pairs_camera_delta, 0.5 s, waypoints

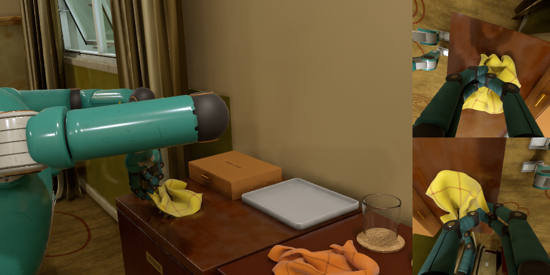R -149 142 1236, 10 82 56, -82 39 -42, 0, tips 0 -1 144, 12 9 145, -12 3 147. L -160 122 1362, 7 96 27, 73 -23 64, 0, tips 0 -4 140, 12 4 144, -12 7 142. Base. Camera 520, -7 -96 -26

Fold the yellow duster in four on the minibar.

R: position x=+20 y=-20 z=-15 rotation rx=-3.7 ry=+0.6 rz=+0.6 thumb thumb_x=+0 thumb_y=+12 thumb_z=-7 index index_x=+0 index_y=-7 index_z=-3 middle middle_x=+0 middle_y=-13 middle_z=-6 | L: position x=-4 y=-19 z=-13 rotation rx=-0.1 ry=+3.1 rz=+1.0 thumb thumb_x=+0 thumb_y=+8 thumb_z=+5 index index_x=+0 index_y=-8 index_z=+2 middle middle_x=+0 middle_y=-11 middle_z=+5 | base forward=+0 left=+0 turn_left=+0.0
